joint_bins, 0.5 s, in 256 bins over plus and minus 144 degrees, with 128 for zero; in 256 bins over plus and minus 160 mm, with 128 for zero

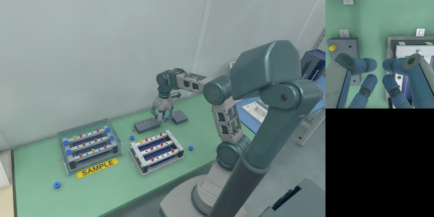R joints 65 -78 26 89 0 67 -120, 534 -51 134, -3 0 -100, -69 72 2, 21, tips 0 -20 158, 20 0 158, 0 20 157, -19 0 157. Torso joints 550. Base. Camera -150 453 921, 62 -45 -64, -52 -85 10

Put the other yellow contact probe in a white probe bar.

117 145 142 111 128 131 123 33 128 128 128 128 128 128 128 128 128 128 128 128 128 128 128 128
